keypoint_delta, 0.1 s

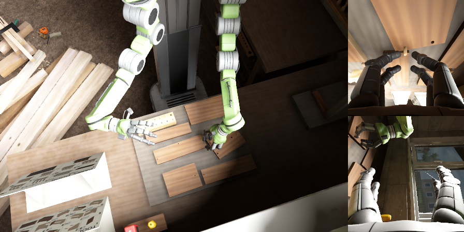R -117 1087 366, 96 0 -26, 0 -100 0, 126, tips 18 -75 146, 18 74 147, -18 74 147, -18 -74 147. L 149 1322 400, -33 94 -10, 29 0 -96, 22, tips 18 19 146, 18 -19 146, -18 -19 146, -18 19 146. Base. Camera 2208, -2 92 38, 100 2 0

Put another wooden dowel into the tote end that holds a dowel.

Rt500499500i500500500m500500500r500501500 L496481501501502501501502501t500500500i500499500m500500500r500500500 B500500500
